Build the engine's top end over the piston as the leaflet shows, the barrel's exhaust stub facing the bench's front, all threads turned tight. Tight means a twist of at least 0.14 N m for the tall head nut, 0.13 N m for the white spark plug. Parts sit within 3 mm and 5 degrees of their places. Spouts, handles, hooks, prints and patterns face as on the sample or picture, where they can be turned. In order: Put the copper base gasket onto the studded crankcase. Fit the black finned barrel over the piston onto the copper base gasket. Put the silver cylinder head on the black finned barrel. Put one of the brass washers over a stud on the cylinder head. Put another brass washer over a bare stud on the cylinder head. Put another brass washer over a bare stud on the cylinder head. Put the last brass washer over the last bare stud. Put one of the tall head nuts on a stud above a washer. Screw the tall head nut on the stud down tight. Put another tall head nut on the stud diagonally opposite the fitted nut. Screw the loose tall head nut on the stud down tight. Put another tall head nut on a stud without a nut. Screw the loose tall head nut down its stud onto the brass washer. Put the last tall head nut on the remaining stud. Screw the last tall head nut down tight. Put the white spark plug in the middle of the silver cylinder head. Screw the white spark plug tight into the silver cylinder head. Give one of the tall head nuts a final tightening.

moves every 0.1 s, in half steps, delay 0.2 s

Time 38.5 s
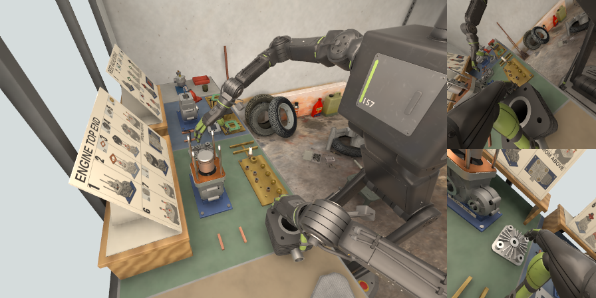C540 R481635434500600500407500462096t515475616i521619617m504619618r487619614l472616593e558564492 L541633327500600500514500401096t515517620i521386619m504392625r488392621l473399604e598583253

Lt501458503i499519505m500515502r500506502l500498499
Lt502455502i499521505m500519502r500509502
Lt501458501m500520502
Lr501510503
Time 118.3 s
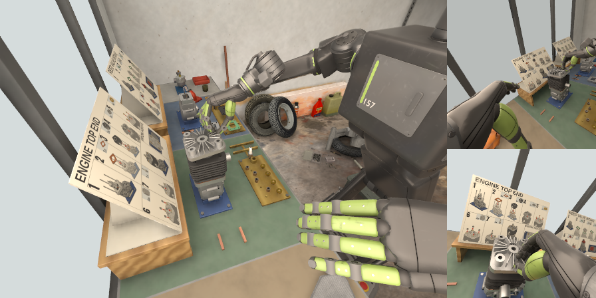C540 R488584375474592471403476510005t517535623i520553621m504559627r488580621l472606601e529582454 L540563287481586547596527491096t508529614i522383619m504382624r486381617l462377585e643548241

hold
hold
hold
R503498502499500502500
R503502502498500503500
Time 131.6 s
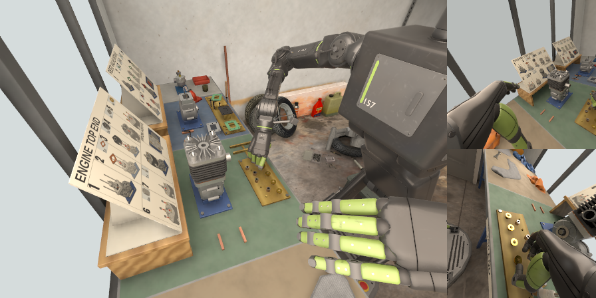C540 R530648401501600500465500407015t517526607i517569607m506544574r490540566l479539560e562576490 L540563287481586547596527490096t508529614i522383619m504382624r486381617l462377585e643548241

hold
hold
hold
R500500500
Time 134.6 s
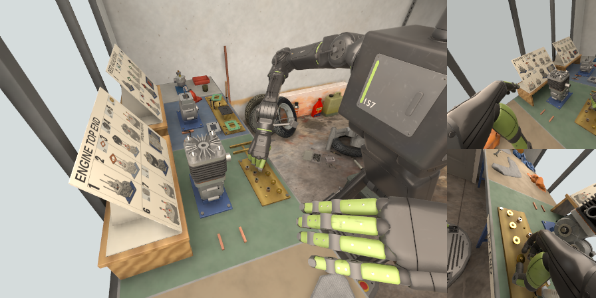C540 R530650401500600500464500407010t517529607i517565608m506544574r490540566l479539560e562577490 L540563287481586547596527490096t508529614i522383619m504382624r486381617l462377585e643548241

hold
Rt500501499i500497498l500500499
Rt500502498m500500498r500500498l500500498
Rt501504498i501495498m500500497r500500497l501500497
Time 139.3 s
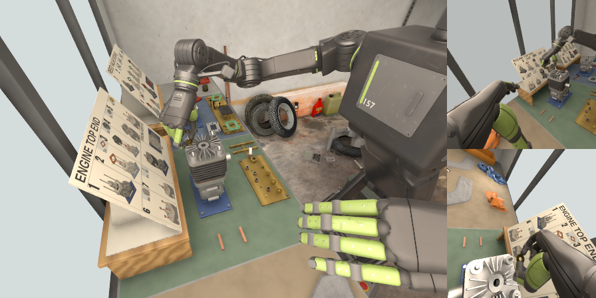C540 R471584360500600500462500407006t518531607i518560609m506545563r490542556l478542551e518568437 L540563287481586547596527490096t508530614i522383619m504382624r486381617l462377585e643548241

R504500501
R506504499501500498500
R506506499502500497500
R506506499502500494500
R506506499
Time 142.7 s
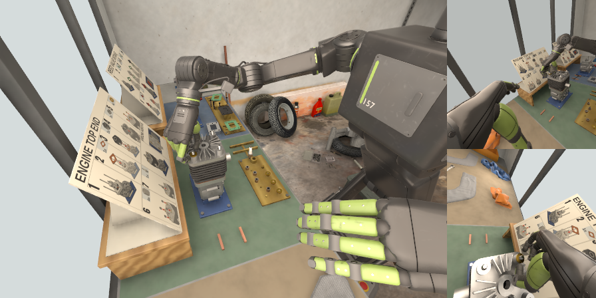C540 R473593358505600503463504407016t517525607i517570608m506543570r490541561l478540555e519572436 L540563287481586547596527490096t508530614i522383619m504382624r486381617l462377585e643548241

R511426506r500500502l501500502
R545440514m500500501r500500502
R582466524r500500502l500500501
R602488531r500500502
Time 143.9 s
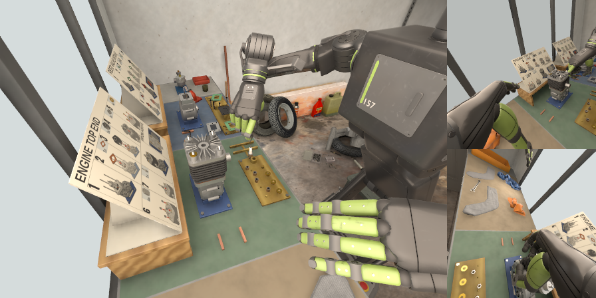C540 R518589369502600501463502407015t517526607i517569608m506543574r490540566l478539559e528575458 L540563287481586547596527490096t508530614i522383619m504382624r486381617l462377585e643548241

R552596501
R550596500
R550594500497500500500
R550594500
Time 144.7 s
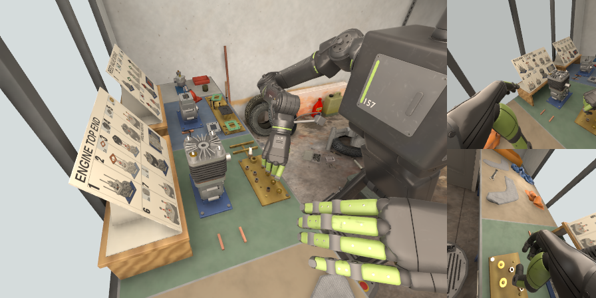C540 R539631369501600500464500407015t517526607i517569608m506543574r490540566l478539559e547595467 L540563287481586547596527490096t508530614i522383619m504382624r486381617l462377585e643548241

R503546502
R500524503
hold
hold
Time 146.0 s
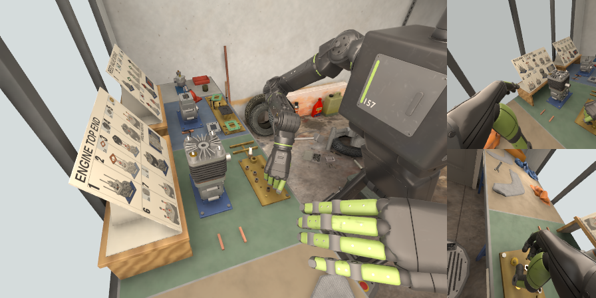C540 R540642369500600500464500407015t517526607i517569608m506543574r490540566l478539559e551599467 L540563287481586547596527490096t508530614i522383619m504382624r486381617l462377585e643548241

R502522501
R502526501
R502524501
R502520501
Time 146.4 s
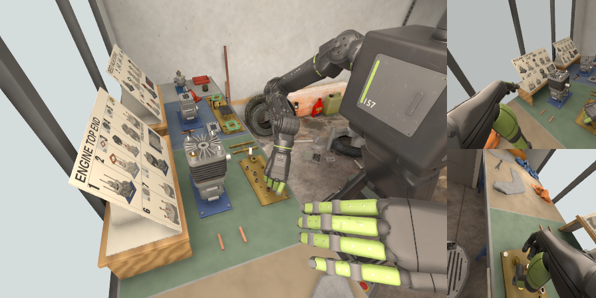C540 R540645369500600500464500407015t517526607i517569608m506543574r490540566l478539559e552600467 L540563287481586547596527491096t508530614i522383619m504382624r486381617l462377585e643548241

R502516501
hold
hold
R502498501
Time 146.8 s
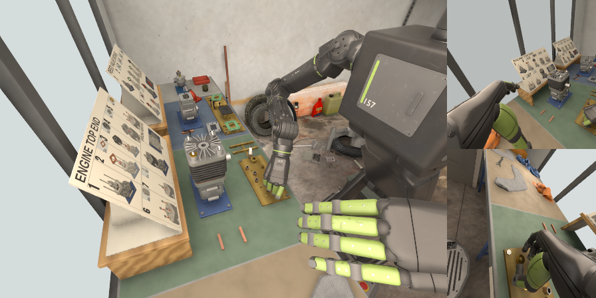C540 R540650369500600500464501407015t517526607i517569608m506543574r490540566l478539559e554601467 L540563287481586547596527491096t508530614i522383619m504382624r486381617l462377585e643548241

hold
Rt501505500i501495500
hold
Ri501495500
Ri500495500
Ri500495500
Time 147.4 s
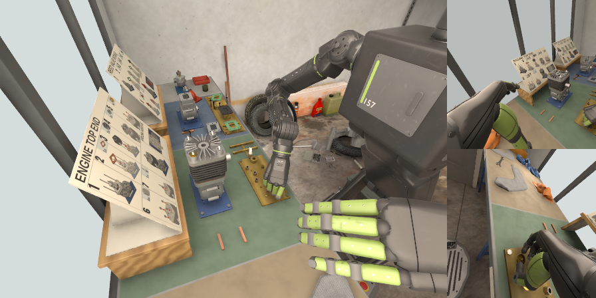C540 R540650369500600500464500407009t517530607i518565608m506543574r490540566l478539559e554601467 L540563287481586547596527490096t508530614i522383619m504382624r486381617l462377585e643548241

Rt500496500i501495500
Rt500500499i500498499
Rt501505497i501496497m500500498r500500498l501500498
Rt501510496i501494496m500500497r500500497
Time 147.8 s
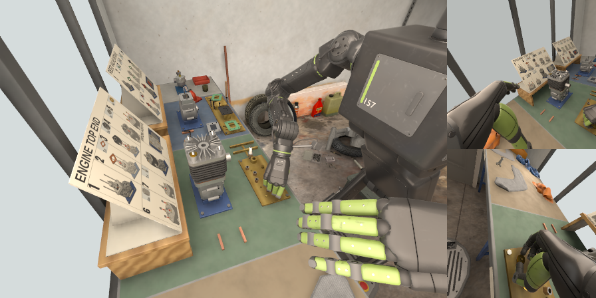C540 R540650369500600500464500407008t517528607i518560608m506543574r490540566l478539559e554601467 L540563287481586547596527490096t508530614i522383619m504382624r486381617l462377585e643548241

Ri501493496m500500497l501500497
Rt500509497i502490496m500500497r500500497
Ri502490495m500500497r500500497l500500498
Rm500500497r500500497l500500498
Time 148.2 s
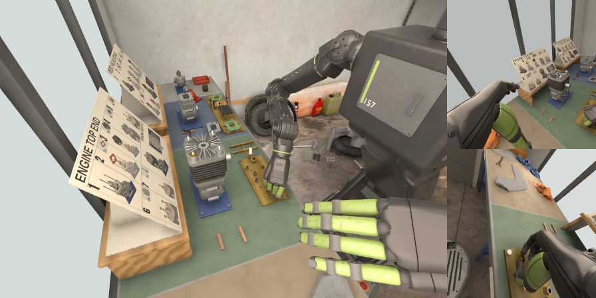C540 R540650369500600500464500407006t519531606i518561608m506543571r490540563l479540557e554601467 L540563287481586547596527490096t508530614i522383619m504382624r486381617l462377585e643548241

Rt499508496m500500497r500500497l500501498
hold
R500498503m500500497r500501497l500501498
R500484503
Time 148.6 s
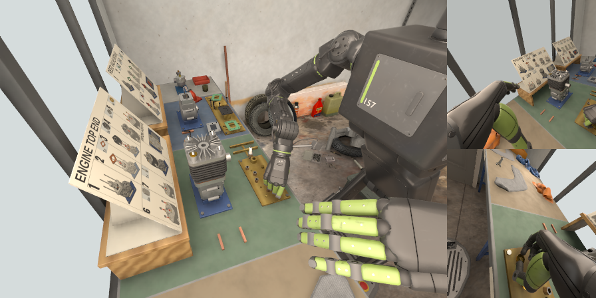C540 R540650369500600500464500407006t519531607i518561609m506543567r491540559l479540554e554601467 L540563287481586547596527490096t508530614i522383619m504382624r486381617l462377585e643548241

R502464501m500500497l500501498
R500438500m500501498r499501499
R497414500
R488402503
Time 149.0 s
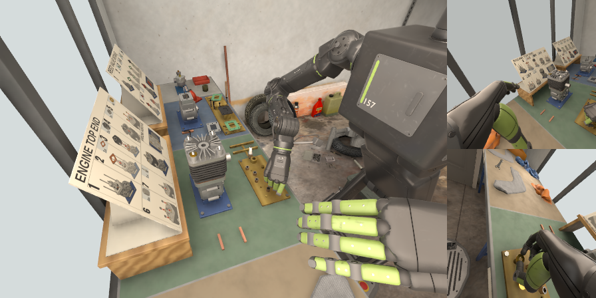C540 R540645369500600500464500407006t518531607i518561609m506544564r491541557l478541552e553600467 L540563287481586547596527490096t508530614i522383619m504382624r486381617l462377585e643548241

R474398505m500501499r500501499
R462398504e447452490
R455400503
R452402504
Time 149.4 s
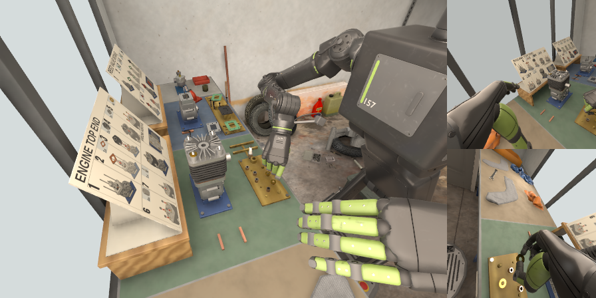C540 R535621369500600500464500407007t518531607i518561609m506545563r490542556l478542551e542591465 L540563287481586547596527490096t508530614i522383619m504382624r486381617l462377585e643548241

R452404504
R453404502
R449404504
R441412505
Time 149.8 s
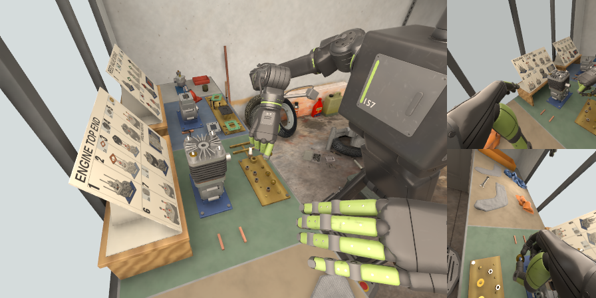C540 R526602369500600500464500407007t518531607i518561608m506545562r490542556l478542551e535583463 L540563287481586547596527490096t508530614i522383619m504382624r486381617l462377585e643548241

R428420509
R414440511502502501500
R404460515
R397482517
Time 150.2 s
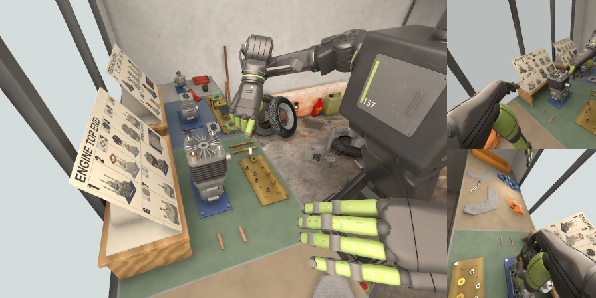C540 R511584370501600500464500407007t518531607i518561608m506545562r490542556l478542551e528574459 L540563287481586547596527491096t508530614i522383619m504382624r486381617l462377585e643548241

R396496519499500502500
R396502519
R396504519
R404504515
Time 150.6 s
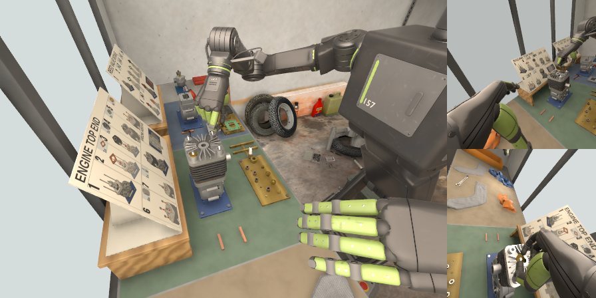C540 R489581374501600500464500407007t518531607i518561608m506545562r490542556l478542551e524570455 L540563287481586547596527491096t508530614i522383619m504382624r486381617l462377585e643548241

R416504515
R439506511
R461510508
R484506505
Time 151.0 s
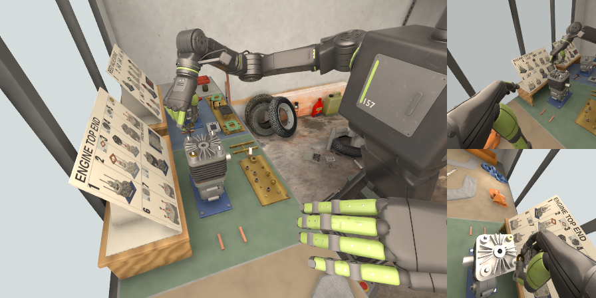C540 R467583377501600500464500407007t518531607i518561608m506545562r490542556l478542551e521567448 L540563287481586547596527491096t508530614i522383619m504382624r486381617l462377585e643548241

R498500503499502502500
hold
hold
hold
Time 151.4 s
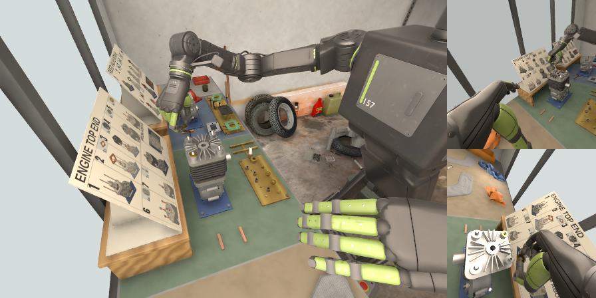C540 R465583377500600500463500407007t518531607i518561608m506545562r490542556l478542551e520567447 L540563287481586547596527490096t508530614i522383619m504382624r486381617l462377585e643548241

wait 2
R503500502501500498500
R506504499502500497500
R507506498502500497500
R507506498504500495500
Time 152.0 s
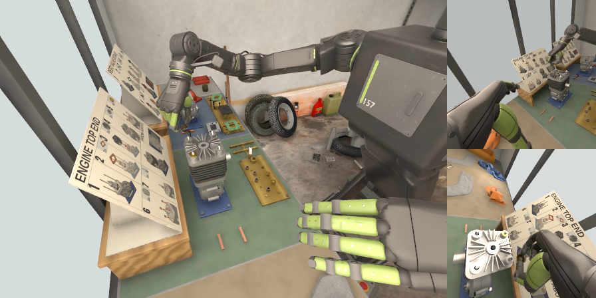C540 R465584377501600500463501407007t518531607i518561608m506545562r490542556l478542551e520567447 L540563287481586547596527490096t508530614i522383619m504382624r486381617l462377585e643548241

R506506499504500495500
R506506499504500495500
R506508499501500496500
R506508499501500496500
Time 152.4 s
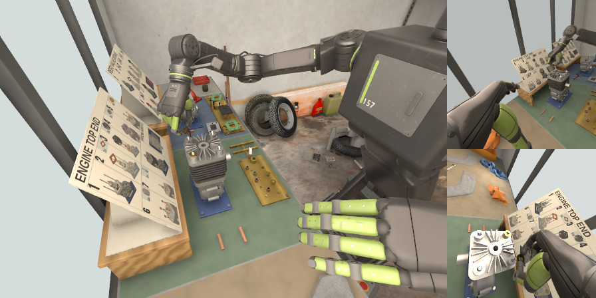C540 R466586376505600503463505407007t518531607i518561608m506545562r490542556l478542551e520567445 L540563287481586547596527490096t508530614i522383619m504382624r486381617l462377585e643548241

R504508501
R503508500
R502510501
R502510501
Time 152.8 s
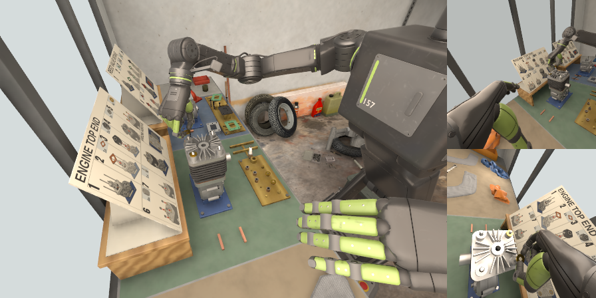C540 R467588376507600504463506407007t518531607i518561608m506545562r490542556l478542551e520568445 L540563287481586547596527490096t508530614i522383619m504382624r486381617l462377585e643548241

R502508504
R502506504
R502504501
R502502501
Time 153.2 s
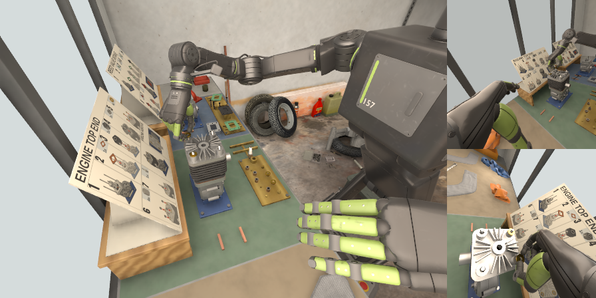C540 R467590376507600504463506407007t518531607i518561608m506545562r490542556l478542551e520569445 L540563287481586547596527490096t508530614i522383619m504382624r486381617l462377585e643548241

R502504501
R502506501
R503508502
R502510504
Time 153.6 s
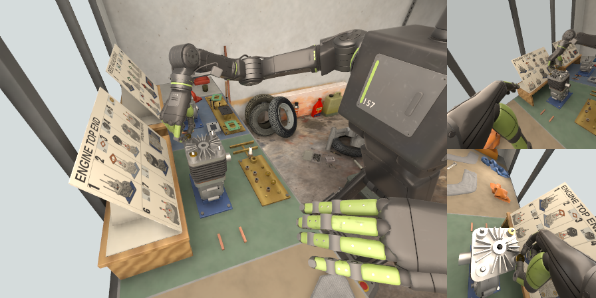C540 R467592376507600504463506407007t518531607i518561608m506545562r490542556l478542551e521570445 L540563287481586547596527491096t508530614i522383619m504382624r486381617l462377585e643548241

R500506503
hold
R502498501
hold
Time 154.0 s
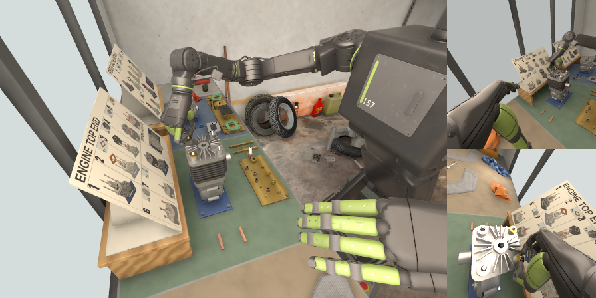C540 R467593376507600504463506407007t518531607i518561608m506545562r490542556l478542551e521571445 L540563287481586547596527490096t508530614i522383619m504382624r486381617l462377585e643548241

hold
Rt499504498i501495497
R502498501500498500500t499500500i500499500
Rt500498500i500502500
R503498502500500500500t500495501i499505500
Rt500493501i499509500m500499503r500499502l500499501
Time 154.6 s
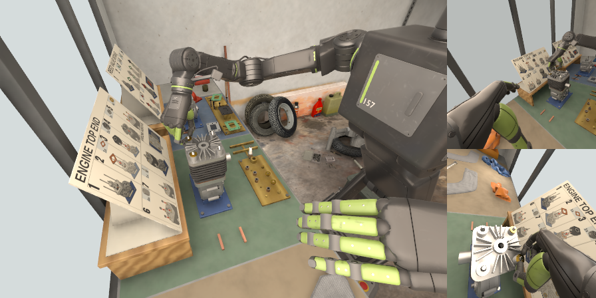C540 R467593376507600504464506407007t517531607i518561608m506545562r490542556l478542551e521571445 L540563287481586547596527490096t508530614i522383619m504382624r486381617l462377585e643548241

Rt500496499i499506499m500499506r500497503l500498504
R500498503r500499506l500499503
R500496503m500500506r500499504l501499505
R502484501m500500506r500500503
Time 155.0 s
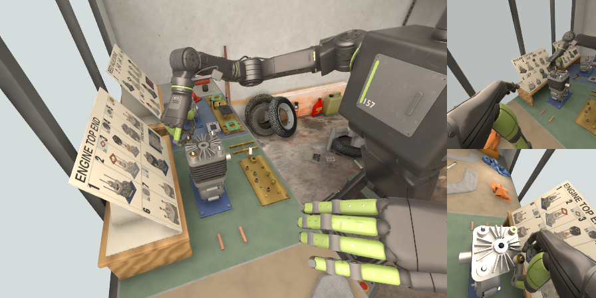C540 R467593376507600504463506407017t518525607i517568608m506544567r490540559l478540554e521571445 L540563287481586547596527490096t508530614i522383619m504382624r486381617l462377585e643548241

R502466501m500499505r500500502l501499504
R503440502r500500502l500500502
R513426502m500500501r500500502l500500502
R552442501499500502500r500500502
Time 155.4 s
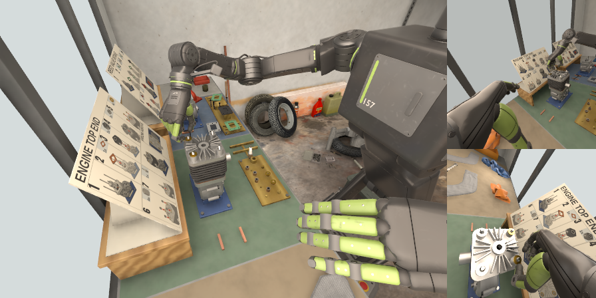C540 R467589376507600504464506407016t518525606i517569607m506543573r490540563l479539558e520569445 L540563287481586547596527490096t508530614i522383619m504382624r486381617l462377585e643548241

R589470502r500500502e515504544
R608490503499500502500
R615498504
R616502502
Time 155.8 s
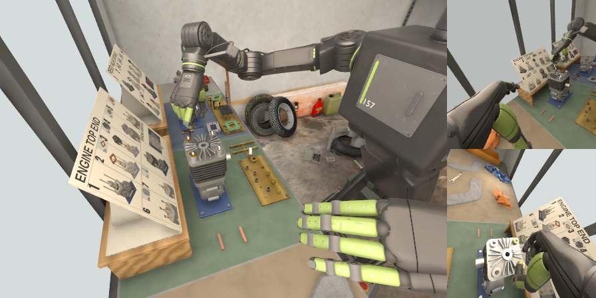C540 R480579376505600503463505407016t518525606i517569607m506544574r490540566l479539560e521566449 L540563287481586547596527490096t508530614i522383619m504382624r486381617l462377585e643548241

R612508501499500502500
R608524503
R602544504497498500500
R586566505
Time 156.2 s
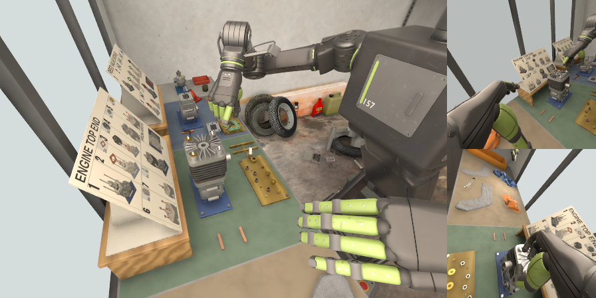C540 R504580376503600503463503407016t518525606i517569607m506544574r490540566l479539560e526569458 L540563287481586547596527490096t508530614i522383619m504382624r486381617l462377585e643548241

R570582507
R557594508499500502500
R548598509
R546600509497500500500
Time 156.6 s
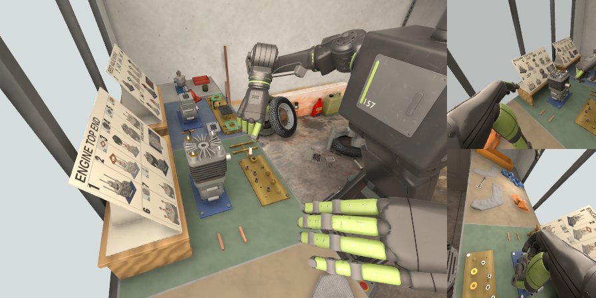C540 R521595377502600502464502407016t518525606i517569607m506544574r490540566l479539560e533576466 L540563287481586547596527490096t508530614i522383619m504382624r486381617l462377585e643548241

R547598508497498500500
R546598509498498503500
R544598508
R535594506
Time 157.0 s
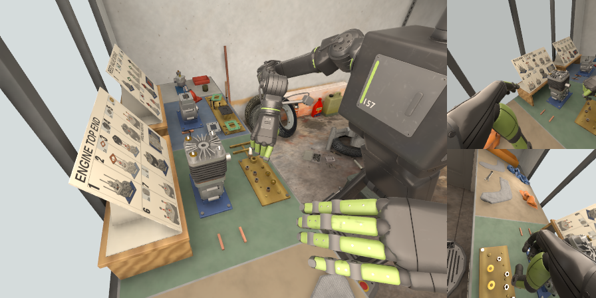C540 R531617378501600500464501407016t518525606i517569607m506544574r490540566l479539560e544584474 L540563287481586547596527490096t508530614i522383619m504382624r486381617l462377585e643548241

R524588505
R510568503
R504546501
R502522501
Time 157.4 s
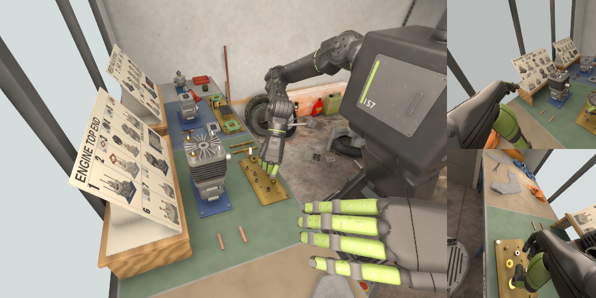C540 R537638379500600500465500406016t518525606i517569607m506544574r490540566l479539560e554591477 L540563287481586547596527490096t508530614i522383619m504382624r486381617l462377585e643548241

hold
hold
R500498500
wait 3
R500510503499500502500
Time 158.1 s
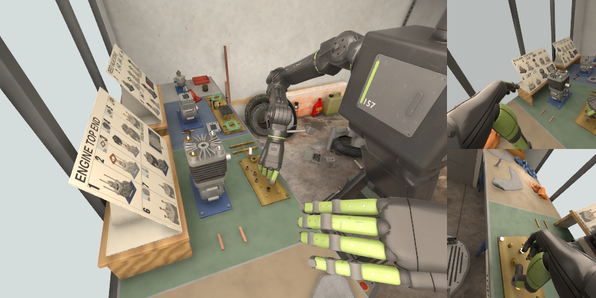C540 R537642379500600500465500406016t518525606i517569607m506544574r490540566l479539560e556593477 L540563287481586547596527490096t508530614i522383619m504382624r486381617l462377585e643548241

R500522503
R503526502
R502522501
R502518501
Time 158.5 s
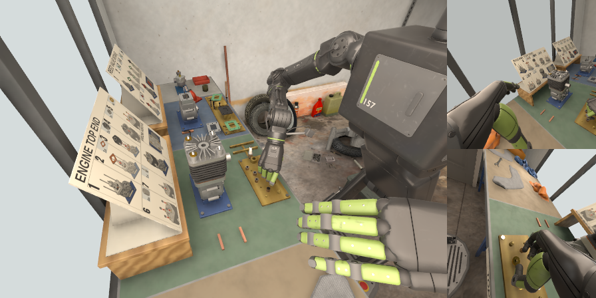C540 R537646379500600500465500406016t518525606i517569607m506544574r490540566l479539560e557594477 L540563287481586547596527490096t508530614i522383619m504382624r486381617l462377585e643548241

R500516503
R502510501
hold
hold
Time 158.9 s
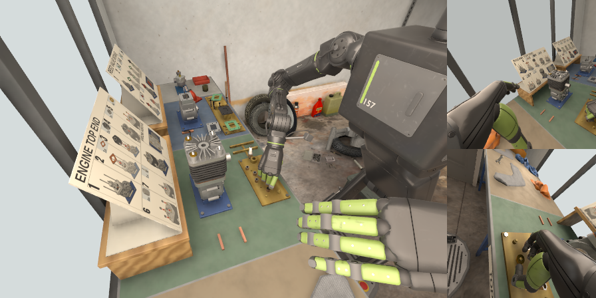C540 R537650379500600500465500406016t518525606i517569607m506544574r490540566l479539560e558595477 L540563287481586547596527490096t508530614i522383619m504382624r486381617l462377585e643548241

hold
Rt500505500i501495500
hold
Ri501495500
Rt500502500i500495500
Ri500495500
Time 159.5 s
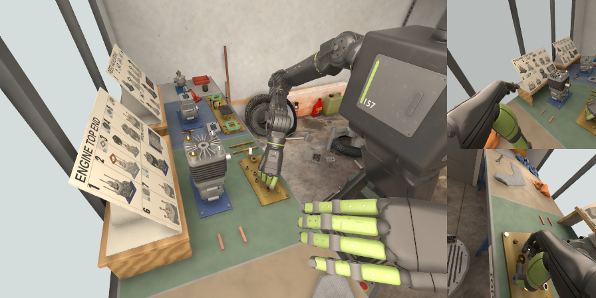C540 R537650379500600500465500406010t518529606i518564608m506544574r490540566l479539560e558595477 L540563287481586547596527490096t508530614i522383619m504382624r486381617l462377585e643548241

Rt500502500i500495500
Rt500500499i500499499
Rt500504498i501496498m500500498r500500498l500500498
Rt500507497i501493496m500500497r500500497l501500497
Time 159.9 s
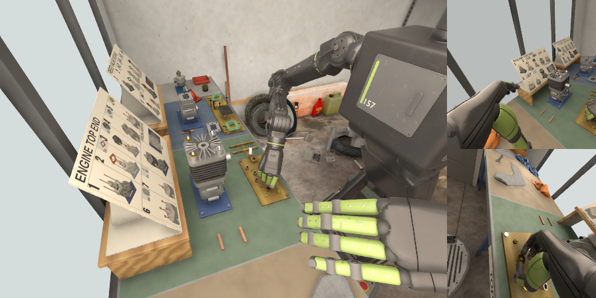C540 R537650379500600500465500406008t518530607i518561608m506544574r490540566l479539560e558595477 L540563287481586547596527490096t508530614i522383619m504382624r486381617l462377585e643548241

Rm500500497r500500497
Rt501509496i502490495m500500497r500500497l501501497
Rm500500497r500500497
Rt500508496m500500497r500500497l500500498
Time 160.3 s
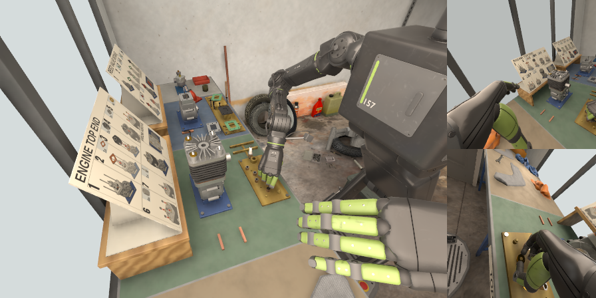C540 R537650379500600500465500406007t518531606i518561608m506544571r490540563l479539557e558595477 L540563287481586547596527490096t508530614i522383619m504382624r486381617l462377585e643548241

Rm500500497r500500497l500500498
hold
R500492503m500500497r500501497l500501498
R500476503
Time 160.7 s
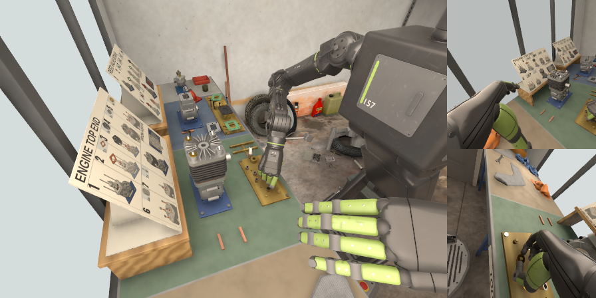C540 R537650379500600500465500406006t519531606i518561608m506544567r490540560l479540554e558595477 L540563287481586547596527490096t508530614i522383619m504382624r486381617l462377585e643548241

R500450500t500506497i502491496m500500497l500501498
R500424500m500501498r499501499
R494406501l500501499
R483396500r500502499
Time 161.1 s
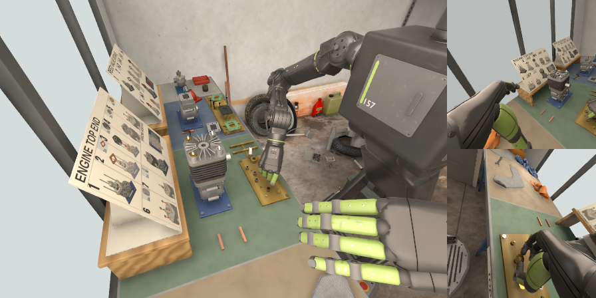C540 R537645379500600500465500406006t518531607i518561608m506544564r490541557l479541552e557593477 L540563287481586547596527490096t508530614i522383619m504382624r486381617l462377585e643548241

R471396496t500508496i501491495e453462489
R462398494
R456402495
R456402495500502500500
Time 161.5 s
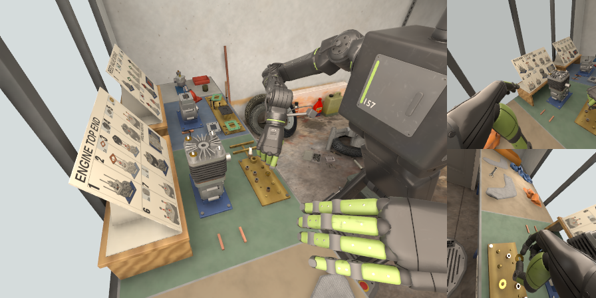C540 R533623379499600500464499407006t518531607i519560608m506545563r490543556l478542551e549586476 L540563287481586547596527490096t508530614i522383619m504382624r486381617l462377585e643548241

R456400495
R456400495
R450406490
R439414484
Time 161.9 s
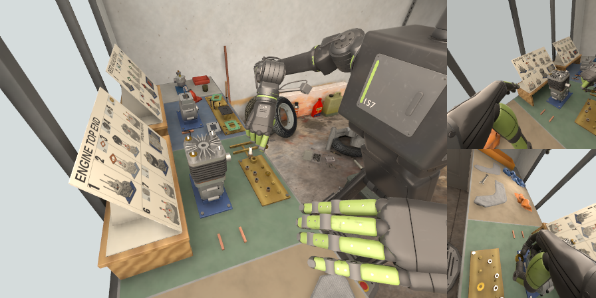C540 R523602377499600499463499407006t518531607i518560608m506545563r490543556l478542551e539579471 L540563287481586547596527490096t508530614i522383619m504382624r486381617l462377585e643548241

R426432479
R413458469500502500500
R411482465
R415496466
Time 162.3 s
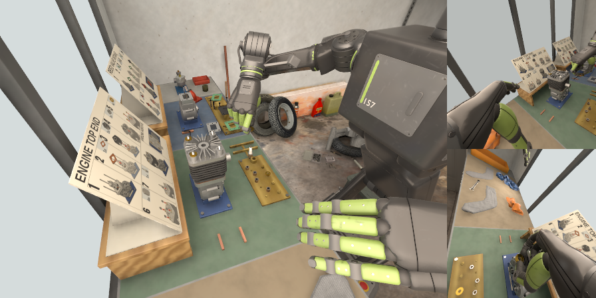C540 R510583374500600499464499407006t518531607i518560608m506545563r490543556l478542551e529572462 L540563287481586547596527491096t508530614i522383619m504382624r486381617l462377585e643548241

R432506474
R453512482500502503500
R474510491
R491506498
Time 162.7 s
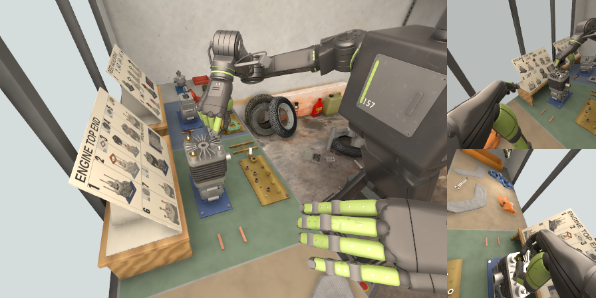C540 R492582366501600500463500407006t518531607i518560608m506545563r490543556l478542551e523571450 L540563287481586547596527491096t508530614i522383619m504382624r486381617l462377585e643548241

hold
hold
hold
hold
